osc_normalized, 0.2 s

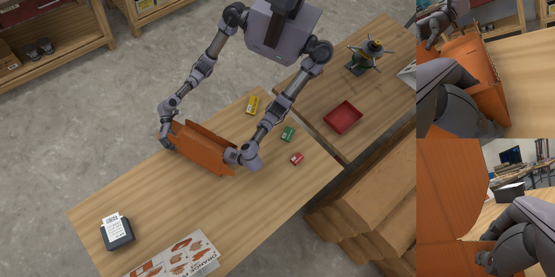R 648 -203 863, 26 82 -51, 96 -13 26, 0, tips 15 40 123, 21 52 126, 5 50 125, -11 48 122, -28 46 109. L 513 66 822, -26 -10 -96, -8 99 -8, 6, tips 17 -23 127, 20 -44 116, 5 -45 114, -11 -46 111, -28 -47 103. Base. Camera 1096 181 2190, -40 -18 -90, -50 87 5

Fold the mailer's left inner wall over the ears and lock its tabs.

[0.000, 0.000, 0.000, 0.000, 0.000, 0.000, 1.00, 0.000, 0.000, 0.000, 0.000, 0.000, 0.000, 0.000, 0.000, 0.000, 0.000, 0.000, 0.000, 0.000, 0.000, 0.000, 0.000, 0.000, 0.000, 0.000, 0.000, 0.000, 1.00, 0.010, -0.059, -0.040, -0.005, 0.022, -0.010, 0.000, 0.012, 0.002, 0.000, 0.006, -0.001, 0.001, 0.005, -0.002, 0.000, 0.000, 0.000]
